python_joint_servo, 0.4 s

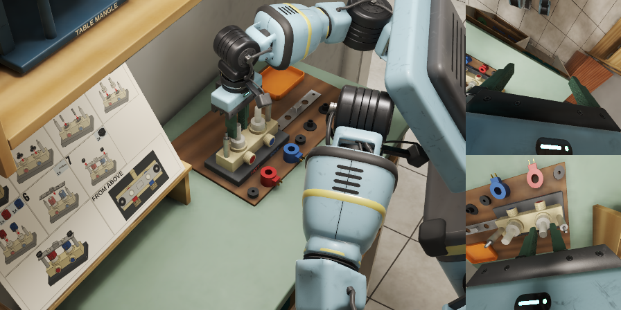R joints 133 30 -92 78 -81 96 -107, 594 -182 118, 0 0 -100, 40 92 0, 26. L joints 150 37 -67 115 131 -113 92, 331 156 301, 0 0 -100, 0 100 0, 110. Torso joints 345. Base. Camera 320 846 1110, 19 -68 -71, -97 -26 -1
right.servo_j([2.325, 0.520, -1.600, 1.366, -1.409, 1.684, -1.876])
right.gripper.move(0.026)
left.servo_j([2.620, 0.651, -1.172, 2.014, 2.288, -1.967, 1.598])
left.gripper.move(0.110)
torso.move(0.345)
base.move(0.000, 0.000, 0.000)

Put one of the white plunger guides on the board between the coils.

right.servo_j([2.323, 0.523, -1.597, 1.366, -1.406, 1.681, -1.878])
right.gripper.move(0.010)
